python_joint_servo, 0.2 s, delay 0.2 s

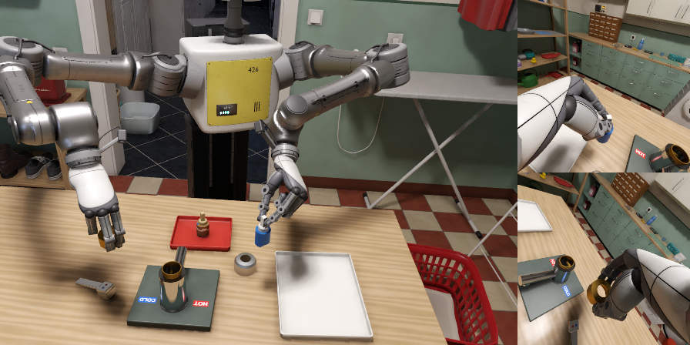R joints 77 96 -79 93 -81 48 -172, 617 -456 202, -1 0 -100, 99 13 -1, 42, tips 14 20 134, 27 78 135, 7 79 136, -11 47 60. L joints 102 34 -87 95 -131 58 -40, 672 -134 206, 26 -65 -71, -93 -37 0, 0, tips 17 -38 134, 18 -58 135, 7 -48 68, -11 -46 60. Torso joints 664. Base. Camera 1333 -454 773, -78 35 -52, 37 93 6
right.servo_j([1.341, 1.673, -1.373, 1.626, -1.409, 0.834, -3.003])
right.gripper.move(0.042)
right.move_thumb(0.014, 0.020, 0.134)
right.move_index(0.027, 0.078, 0.135)
right.move_middle(0.007, 0.079, 0.136)
right.move_ring(-0.011, 0.047, 0.060)
left.servo_j([1.775, 0.585, -1.515, 1.665, -2.295, 1.006, -0.697])
left.gripper.move(0.000)
left.move_thumb(0.017, -0.038, 0.134)
left.move_index(0.018, -0.058, 0.135)
left.move_middle(0.007, -0.048, 0.068)
left.move_ring(-0.011, -0.046, 0.060)
torso.move(0.664)
base.move(0.000, 0.000, 0.000)

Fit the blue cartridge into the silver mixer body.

right.gripper.move(0.027)
right.move_thumb(0.011, 0.037, 0.130)
right.move_index(0.025, 0.070, 0.133)
right.move_middle(0.007, 0.072, 0.134)
right.move_ring(-0.011, 0.046, 0.061)
left.servo_j([1.785, 0.447, -1.525, 1.326, -1.911, 0.584, -1.321])
left.move_thumb(0.019, -0.060, 0.126)
left.move_index(0.022, -0.036, 0.126)
left.move_middle(0.007, -0.049, 0.068)
